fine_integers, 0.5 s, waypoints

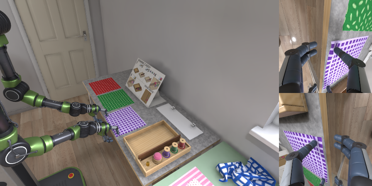R 502 -107 1, 52 0 -86, -86 1 -52, 44, tips 0 -31 146, 12 30 147, -12 30 146. L 503 100 0, 51 0 -86, 86 -1 51, 44, tips 0 31 146, 12 -30 147, -12 -30 147. Base. Camera 275 -824 837, 42 72 -56, 86 -51 0
50161,-10689,91,-19071,19258,-5344,4387,0,-3110,14551,1151,3002,14658,-1152,2972,14641,50285,9977,11,19232,19101,5292,4383,0,3103,14566,1152,-2985,14685,-1151,-2994,14672,0,0,0

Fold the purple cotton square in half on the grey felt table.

49101,-10735,-403,-19080,19259,-5338,4431,0,-3152,14524,1151,3032,14639,-1151,2981,14635,49143,10016,-477,19230,19101,5290,4407,0,3127,14558,1152,-2995,14679,-1151,-3045,14670,-3,0,0
